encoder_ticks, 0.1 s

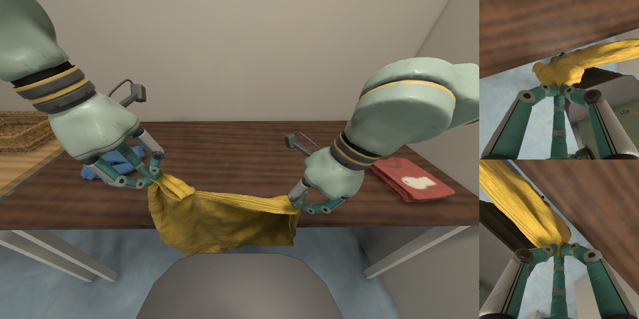R joints 126 47 -96 139 -91 87 -40, 318 -136 989, 11 20 -97, 28 -95 -17, 2, tips 0 -10 146, 8 6 146, -7 3 148. L joints 129 51 -84 129 -87 108 -27, 317 170 1077, 11 -20 -97, 24 -94 23, 1, tips 0 9 146, 7 -5 146, -7 -4 147. Torso joints 247. Base. Head 0 40. Camera 109 0 1292, 76 0 -65, 0 -100 0
3481,2582,953,3635,1014,3040,1592,2,0,-10,146,8,6,146,-7,3,148,3515,2629,1096,3514,1058,3276,1743,1,0,9,146,7,-5,146,-7,-4,147,247,0,0,2048,2048,2504

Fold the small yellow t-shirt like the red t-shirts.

3422,2580,915,3668,945,2997,1639,44,0,21,123,-28,-16,111,31,-18,108,3467,2643,1070,3563,1038,3220,1782,43,0,-22,124,-27,15,111,31,18,108,247,0,0,2048,2048,2504
